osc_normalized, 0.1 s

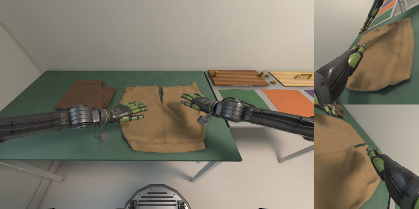R 478 -182 827, 20 7 -98, 88 42 21, 29, tips 56 104 74, 26 143 97, 4 153 102, -17 142 101, -40 122 85. L 417 124 826, 16 -19 -97, -62 74 -25, 29, tips 55 -104 74, 27 -143 97, 4 -153 102, -18 -147 96, -40 -123 85. Base. Head 0 48. Camera 100 0 1311, 67 0 -74, 0 -100 0

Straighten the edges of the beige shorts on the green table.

[0.057, -0.010, -0.017, 0.007, 0.000, -0.088, 0.40, 0.000, 0.000, 0.000, 0.000, 0.000, 0.000, 0.000, 0.000, 0.000, 0.000, 0.000, 0.000, 0.000, 0.000, 0.000, -0.071, -0.006, 0.002, -0.001, 0.000, -0.088, 0.39, 0.000, 0.000, 0.000, 0.000, 0.000, 0.000, 0.000, 0.000, 0.000, 0.000, 0.000, 0.000, 0.000, 0.000, 0.000, 0.000, 0.000, 0.000, 0.000, 0.000]
